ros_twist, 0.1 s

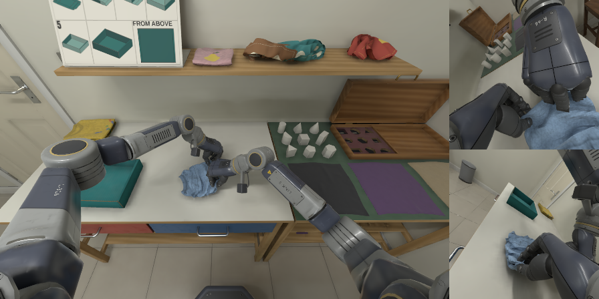R 497 36 858, 5 17 -98, 27 95 18, 0, tips 14 38 125, 21 53 126, 3 53 126, -13 48 122, -27 49 109. L 602 50 858, -2 9 -100, -28 96 10, 2, tips 15 -31 124, 24 -48 125, 3 -48 126, -13 -47 121, -27 -49 109. Base. Head 0 46. Camera 115 0 1446, 69 0 -72, 0 -100 0

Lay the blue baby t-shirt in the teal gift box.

right_twist: {linear: {x: 0.000, y: 0.008, z: -0.002}, angular: {x: 0.00, y: 0.00, z: 0.00}}
right_gripper: {position: 0.000}
right_thumb: {thumb_x: 0.000, thumb_y: 0.000, thumb_z: 0.000}
right_index: {index_x: 0.000, index_y: 0.000, index_z: 0.000}
right_middle: {middle_x: 0.000, middle_y: 0.000, middle_z: 0.000}
right_ring: {ring_x: 0.000, ring_y: 0.000, ring_z: 0.000}
right_little: {little_x: 0.000, little_y: 0.000, little_z: 0.000}
left_twist: {linear: {x: -0.004, y: -0.004, z: 0.007}, angular: {x: -0.08, y: -0.02, z: -0.07}}
left_gripper: {position: 0.000}
left_thumb: {thumb_x: 0.000, thumb_y: 0.000, thumb_z: 0.000}
left_index: {index_x: 0.000, index_y: 0.000, index_z: 0.000}
left_middle: {middle_x: 0.000, middle_y: 0.000, middle_z: 0.000}
left_ring: {ring_x: 0.000, ring_y: 0.000, ring_z: 0.000}
left_little: {little_x: 0.000, little_y: 0.000, little_z: 0.000}
cmd_vel: {linear: {x: 0.000, y: 0.000}, angular: {z: 0.00}}
head: {pan: 0.00, tilt: 0.00}
